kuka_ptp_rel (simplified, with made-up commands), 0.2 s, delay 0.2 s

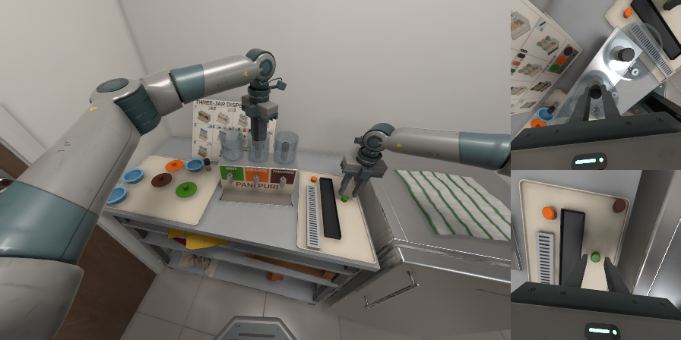R joints 98 54 -111 101 -88 75 -124, 599 -356 50, 0 0 -100, -16 -99 0, 41. L joints 99 11 -86 73 -83 98 -165, 678 10 222, 0 0 -100, -74 -67 0, 25. Torso joints 630. Base. Head 2 42. Camera 140 1 581, 74 3 -67, 4 -100 0

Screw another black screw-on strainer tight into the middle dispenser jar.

L: PTP_REL {A1 0.01, A2 -0.01, A3 -0.02, A4 -0.01, A5 0.01, A6 -0.01, A7 -0.10}
L: GRIP(39.6)
